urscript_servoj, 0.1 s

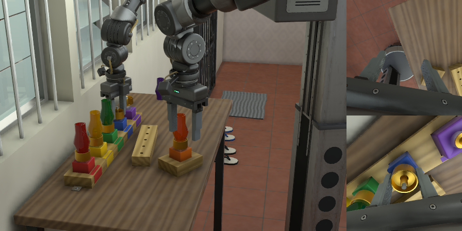R joints 78 4 -134 62 -45 8 -162, 562 -142 886, 0 0 -100, -67 -74 0, 43. L joints 88 55 -115 118 -67 -13 7, 409 369 1031, 0 0 -100, 60 -80 0, 67. Torso joints 945. Base. Camera 579 1465 1511, -12 -92 -37, -99 13 -1
servoj([1.3617, 0.0708, -2.3343, 1.0801, -0.7827, 0.1386, -2.8197]) # right
rq_move(154) # right
servoj([1.5404, 0.9675, -1.9996, 2.0524, -1.1745, -0.2185, 0.1180]) # left
rq_move(99) # left
set_torso([0.945])
set_base([0.000, 0.000, 0.0000])

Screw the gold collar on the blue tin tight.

servoj([1.3240, 0.0962, -2.2218, 1.0512, -0.8669, 0.0882, -2.5080]) # right
rq_move(177) # right
servoj([1.5405, 0.9671, -1.9995, 2.0527, -1.1749, -0.2185, 0.1188]) # left
set_base([0.000, 0.000, 0.0003])
